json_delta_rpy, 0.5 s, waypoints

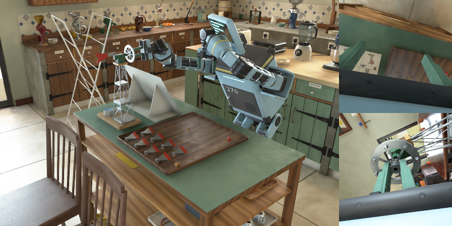R 788 -223 1281, 100 3 -3, -4 16 -99, 19. L 361 -65 1148, 0 0 -100, 0 100 0, 110. Base. Camera 1772 1280 1692, -59 -71 -40, -77 64 -1

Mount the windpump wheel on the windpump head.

{"right": {"position": {"x": 18.0, "y": 0.1, "z": 0.3}, "rotation": {"roll": 0.0, "pitch": -0.1, "yaw": 0.0}, "grip": 0.00}, "left": {"position": {"x": -0.1, "y": 0.0, "z": 0.0}}}
